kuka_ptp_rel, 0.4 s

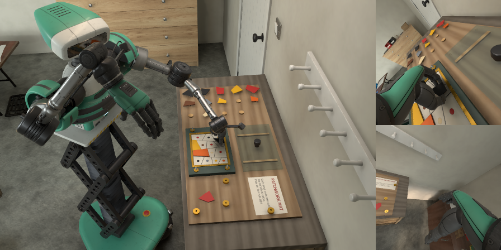R joints 124 44 -71 66 -99 104 -160, 507 -305 640, 0 0 -100, 100 0 0, 96, tips 15 -12 123, 21 106 124, 4 106 125, -13 107 122, -28 104 102. L joints 59 33 -73 70 46 -112 147, 487 291 57, -1 0 -100, 40 -92 0, 31, tips 15 -23 124, 23 -69 126, 6 -70 126, -10 -41 64, -21 -39 58. Torso joints 389. Base. Camera 1012 -924 1319, -38 65 -66, 88 47 -4

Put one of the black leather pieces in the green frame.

R: PTP_REL {A1 0.03, A2 0.01, A3 0.02, A4 0.12, A5 0.01, A6 0.05, A7 0.09}
L: PTP_REL {A1 -0.34, A2 -0.47, A3 -0.12, A4 -1.07, A5 -0.35, A6 0.82, A7 -0.22}
L: GRIP(28.0)
